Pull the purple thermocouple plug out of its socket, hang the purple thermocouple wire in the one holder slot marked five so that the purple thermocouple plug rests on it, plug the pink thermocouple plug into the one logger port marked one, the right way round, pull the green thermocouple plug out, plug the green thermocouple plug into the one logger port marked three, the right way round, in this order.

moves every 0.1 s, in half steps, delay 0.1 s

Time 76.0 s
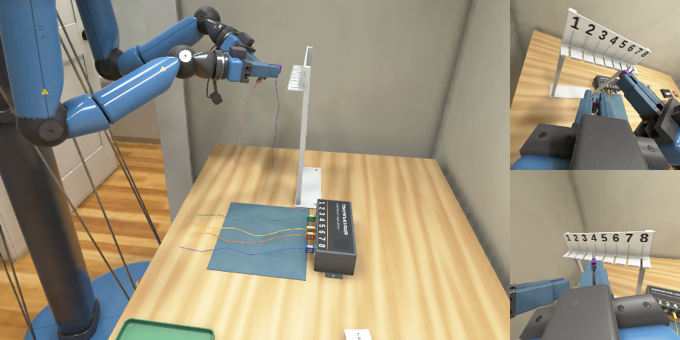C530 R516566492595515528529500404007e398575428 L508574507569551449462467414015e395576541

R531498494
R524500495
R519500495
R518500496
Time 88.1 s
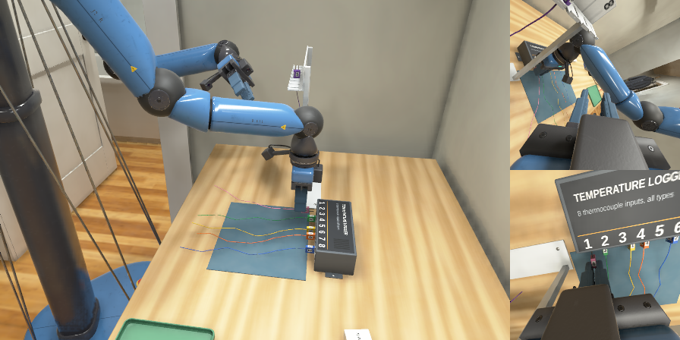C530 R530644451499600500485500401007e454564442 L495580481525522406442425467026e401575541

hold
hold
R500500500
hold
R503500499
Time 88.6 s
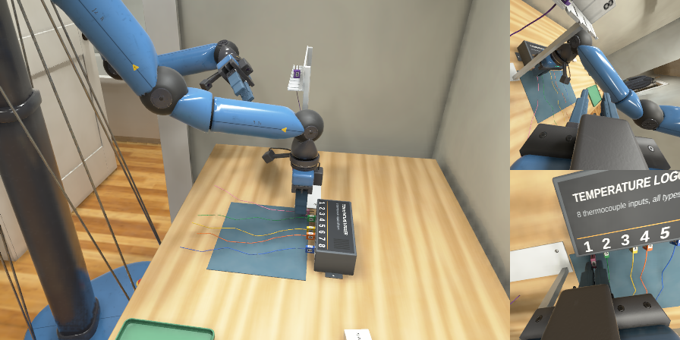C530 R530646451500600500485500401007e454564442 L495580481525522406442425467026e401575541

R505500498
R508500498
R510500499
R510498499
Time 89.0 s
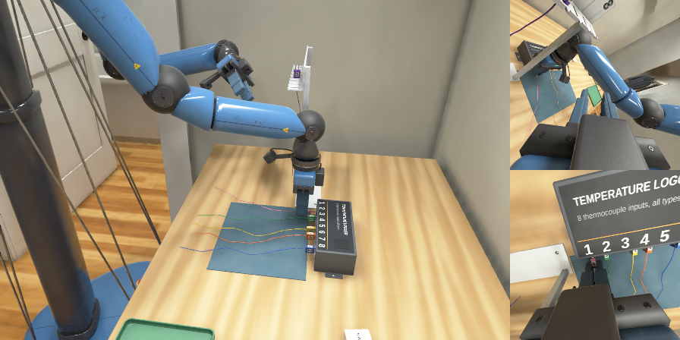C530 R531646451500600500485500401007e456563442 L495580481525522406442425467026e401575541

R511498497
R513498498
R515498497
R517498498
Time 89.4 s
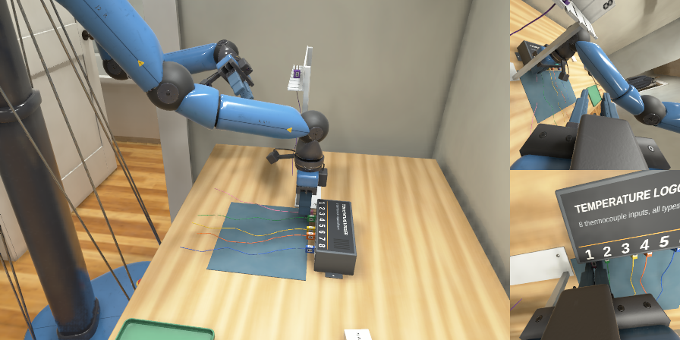C530 R533646451499600500485500401007e458561442 L495580481525522406442425467026e401575541

R520498497
R521498496
R518498496
hold
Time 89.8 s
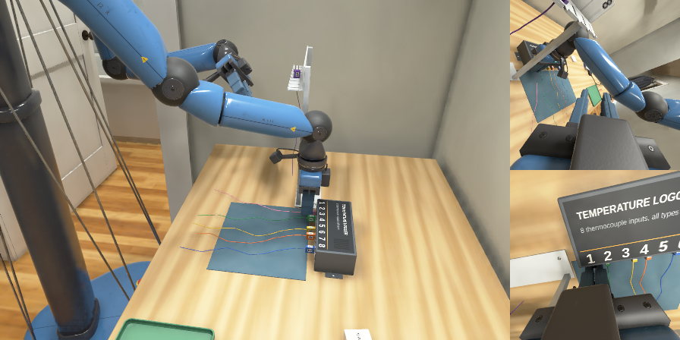C530 R534646450498600500485500401007e461559442 L494580481525522406442426467026e401575541

R511500497
R505500498
R503500499
R500500500
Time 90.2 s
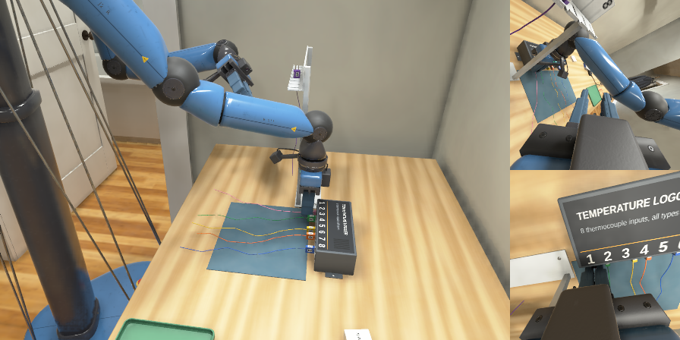C530 R534646450499600500485500401007e461559442 L494580481525522406442425467026e401575541

hold
hold
R501500498499500497510
R501500498499500497506
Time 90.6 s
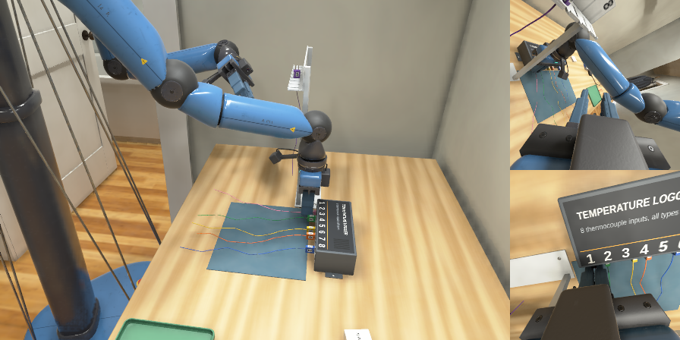C530 R534646450499600500485500401007e460560442 L495580481525522406442425467026e401575541

hold
R500500500500500500500
hold
R499492502
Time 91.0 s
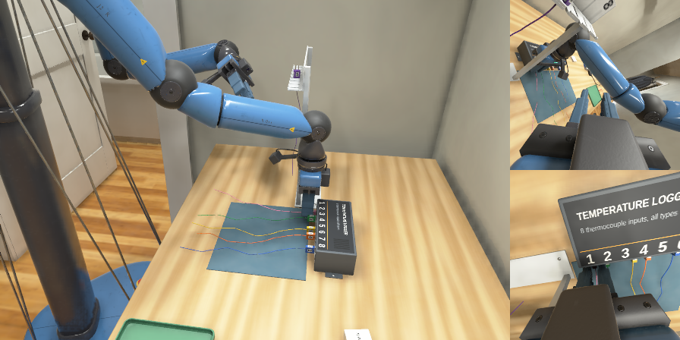C530 R534646450500600500485500401013e460560442 L495580481525522406442425467026e401575541

R497484501
R498478496
R498476492
R499482481
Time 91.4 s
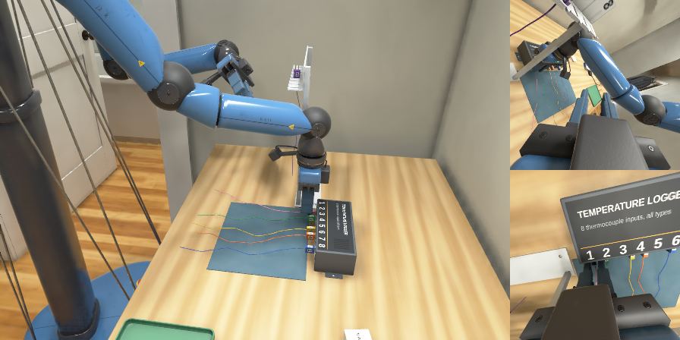C530 R534643450500600500485500401013e458561441 L495580481525522406442425467026e401575541

R501494473
R502504476
R503512483
R502518492
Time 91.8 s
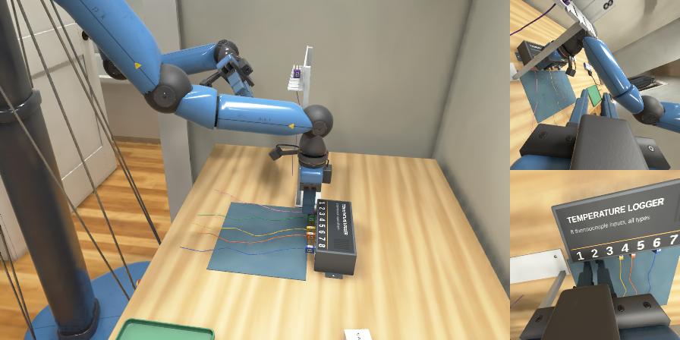C530 R534641445500600500485500401013e457562440 L495580481525522406442425467026e401575541

R501518498
R499514502
R500510500
R500506500
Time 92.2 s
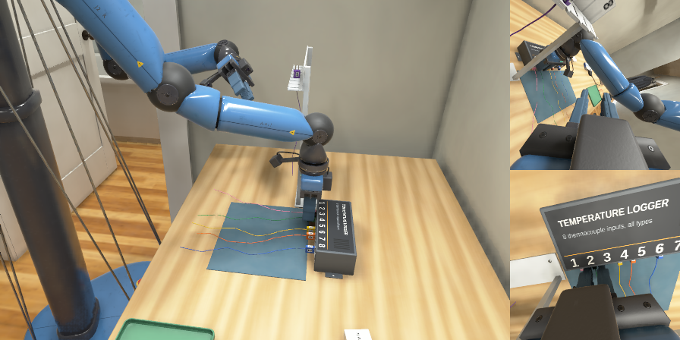C530 R534645444500600500485500401013e459561439 L495580481525522406442425467026e401575541

hold
hold
R500498500500500500487
hold
hold
R500500500
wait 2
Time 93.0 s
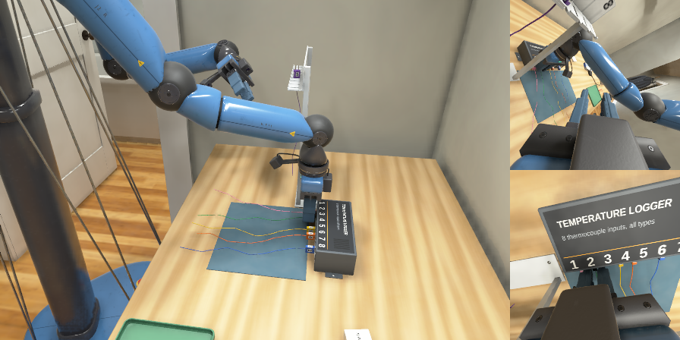C530 R535646444500600500485500401013e459560439 L495580481525522406442425467026e401575541

hold
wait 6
R499498497
hold
hold
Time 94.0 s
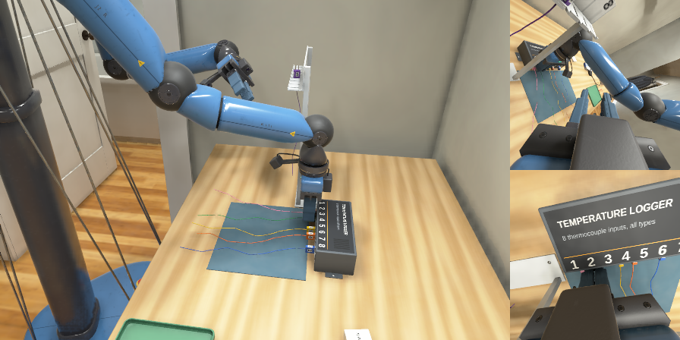C530 R535646444500600500485500401007e459560439 L495580481525522406442425467026e401575541

R494498499
R488498500
R478498502
R472498500
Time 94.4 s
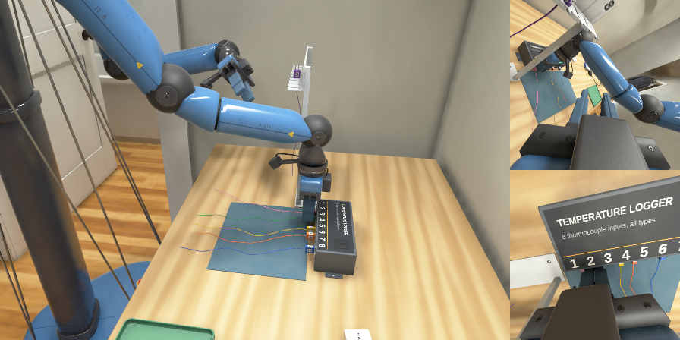C530 R534646445501600500485500401007e458561439 L495580481525522406442425467026e401575541

R470498497
R478498490
R491500479
R500500472
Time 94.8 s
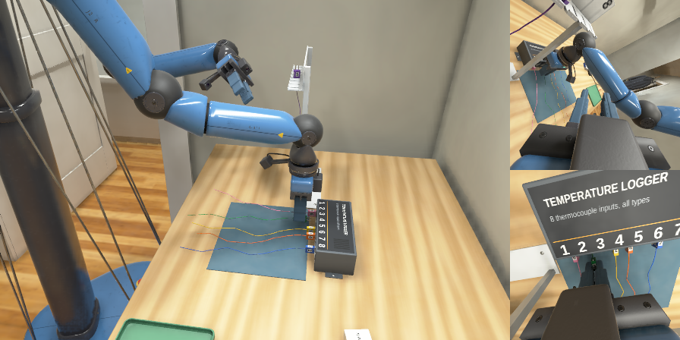C530 R529645443500600500485500401007e452565439 L494580481525522406442426467026e401575541

R506500478
R507500488
hold
hold
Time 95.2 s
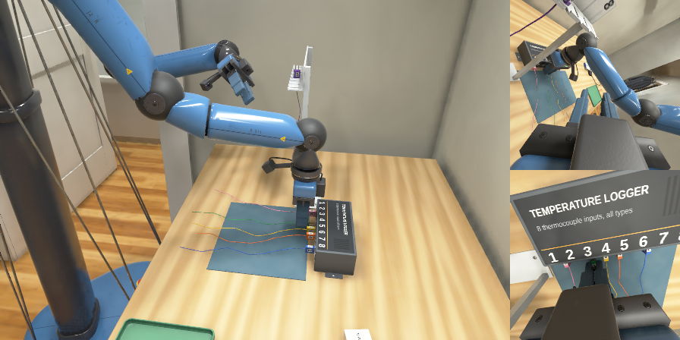C530 R530646439500600500485500401007e453564437 L495580481525522406442425467026e401575541

hold
hold
hold
R504500500
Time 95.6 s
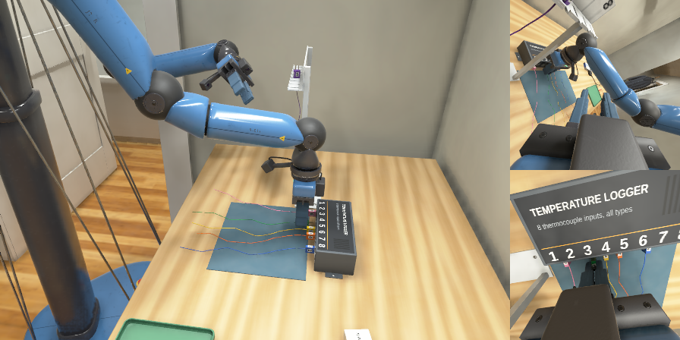C530 R530645439500600500485500401007e453564437 L495580481525522406442425467026e401575541

R507500499
R510500499
R510498499
R511498497
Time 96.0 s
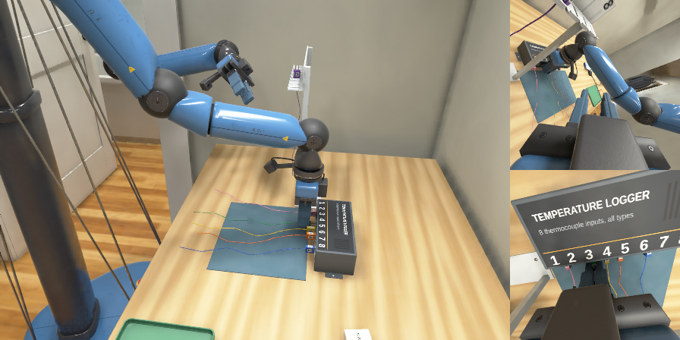C530 R531646439499600500485500401007e455563437 L495580481525522406442425467026e401575541

R514498496
R515498497
R516498495
R516498495
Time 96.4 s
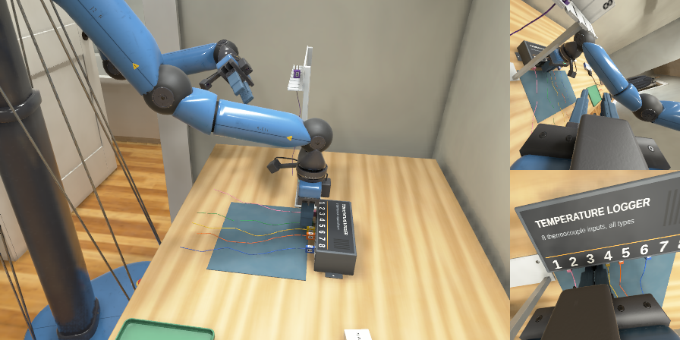C530 R533646439499600500485500401007e458562437 L494580481525522406442425467026e401575541

R519498495
R521498496
R516498495
R512500495
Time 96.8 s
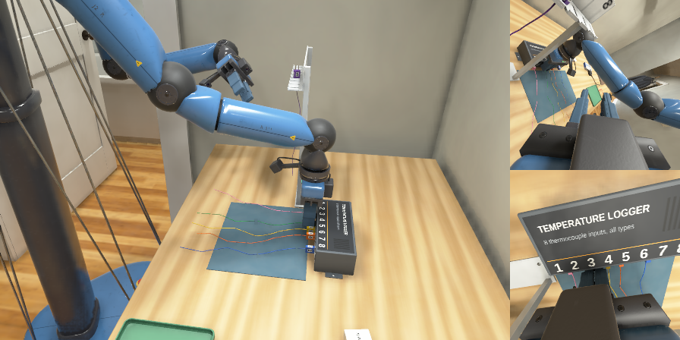C530 R534646439498600500485500401007e460560437 L494580481525522406442425467026e401575541

R506500497
R504500498
R501500498
R499500497
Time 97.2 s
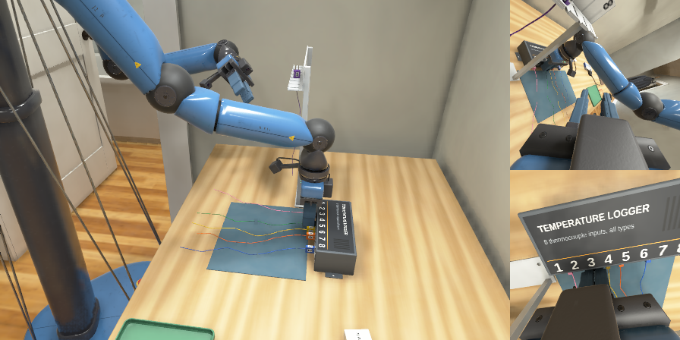C530 R534646439499600500485500401007e459561437 L495580481525522406442425467026e401575541

hold
hold
R501500498498500499510
R501500498498500499506
hold
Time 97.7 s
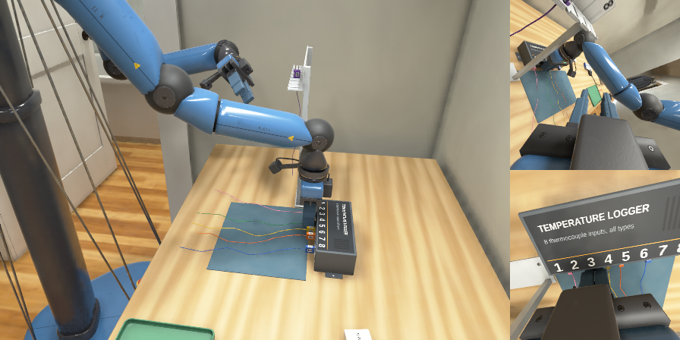C530 R534646439500600500485500401007e458561437 L495580481525522406442425467026e401575541

hold
hold
hold
R497496501
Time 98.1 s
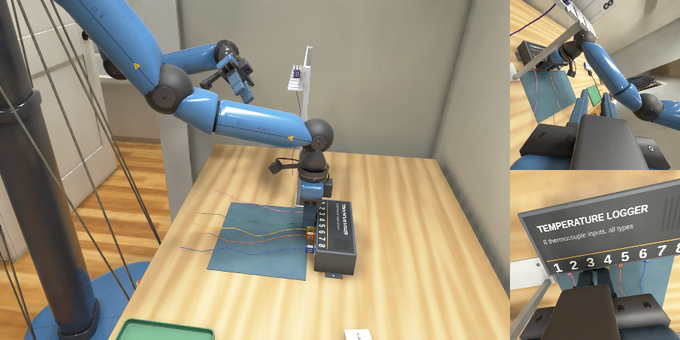C530 R534646438500600500485500401013e458561437 L495580481525522406442425467026e401575541

R497488501
R495478502
R493468501
R487454502502500501527
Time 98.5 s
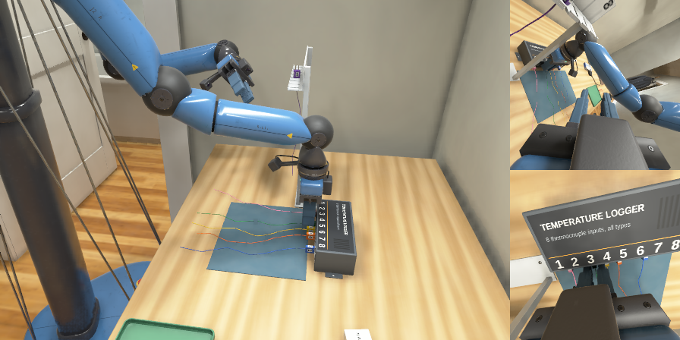C530 R533643439500600499485499401013e456563437 L495580481525522406442425467026e401575541

R477442503
R470434504
R462428506
R462432506
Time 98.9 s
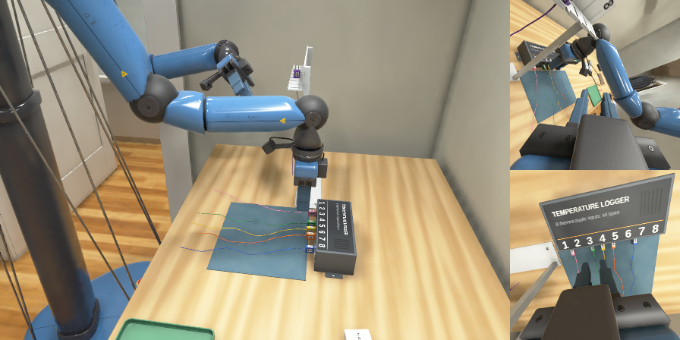C530 R529631439500600500485500401027e449567437 L495580481525522406442425467026e401575541

R472450505
R483472502
R495490502
hold
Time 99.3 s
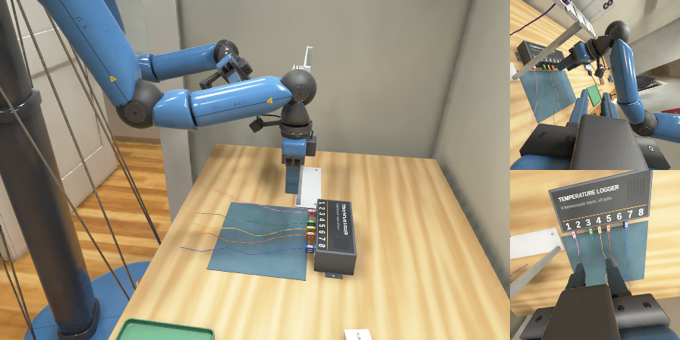C530 R523620440500600500485500401040e443569437 L495580481525522406442425467026e401575541

R500500500
hold
hold
hold
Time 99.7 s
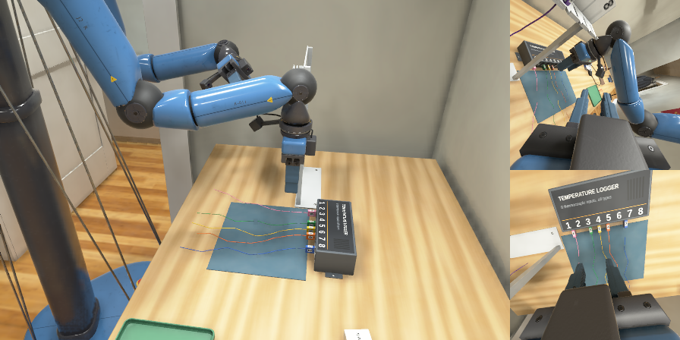C530 R523620440500600500485500401040e443569437 L495580481525522406442425467026e401575541

hold
hold
hold
hold
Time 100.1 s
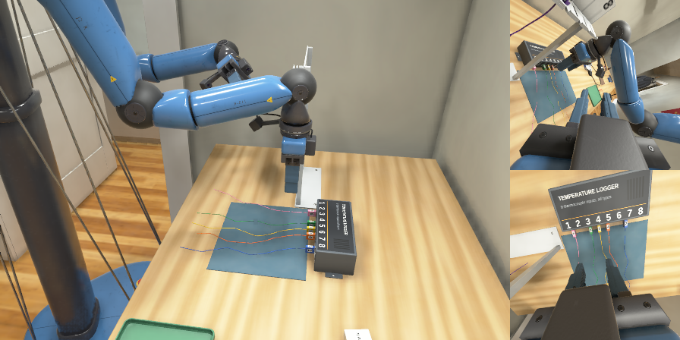C530 R523620440500600500485500401040e443569437 L495580481525522406442425467026e401575541

hold
hold
hold
hold
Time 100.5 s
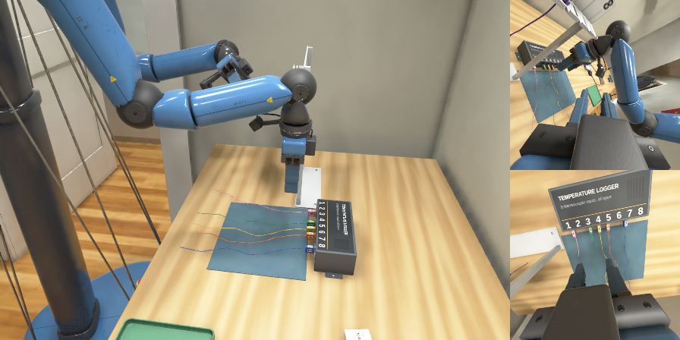C530 R523620440500600500485500401040e443569437 L495580481525522406442425467026e401575541

done
